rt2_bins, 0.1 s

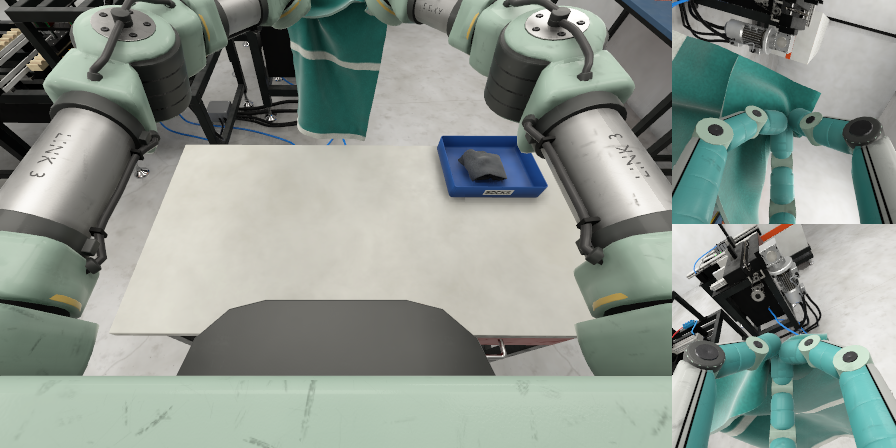R 888 -95 1248, 96 -1 -29, -25 -55 -80, 0, tips 0 -11 144, 3 3 141, -7 3 142. L 888 91 1243, 96 0 -29, 21 69 70, 0, tips 0 12 145, 7 -2 142, -3 -4 142. Base. Head 0 57. Camera 99 0 1506, 54 0 -84, 0 -100 0

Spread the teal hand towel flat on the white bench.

0 128 128 123 128 130 128 227 128 128 128 128 128 128 128 128 128 128 129 121 128 133 128 225 128 128 128 128 128 128 128 128 128 128 128 128 128 128
